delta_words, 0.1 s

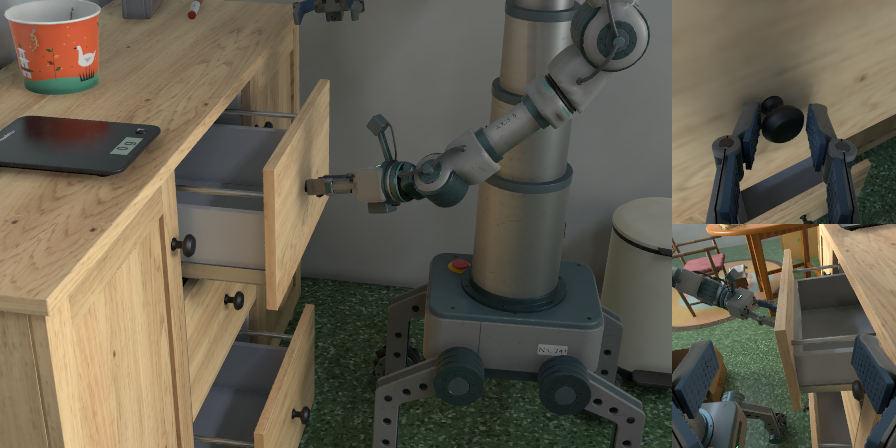R -15 458 1750, -12 13 -98, -98 12 14, 96. L -13 648 1415, -81 28 51, 57 19 80, 35. Base. Camera 1313, 1 45 89, 100 -1 0

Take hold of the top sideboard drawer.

R right 1 tipaway 0 L right 56 down 1 near 8 tipaway 1 cw 1 tipright 1 close 34 B500500500
